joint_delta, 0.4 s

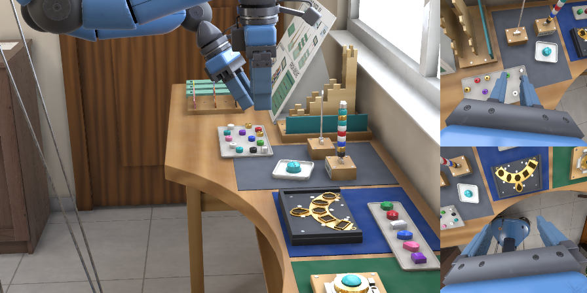R joints -24 30 76 0 -105 -172, 566 -2 228, 1 1 -100, 28 -96 0, 94. L joints 24 -10 101 17 -63 148, 470 325 115, 54 -4 -84, -8 -100 0, 30. Torso joints 830. Base. Camera 804 -1115 553, -25 90 -35, 97 26 -3

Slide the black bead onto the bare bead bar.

R500499501500500500500 L421523405469592565500 B500500500
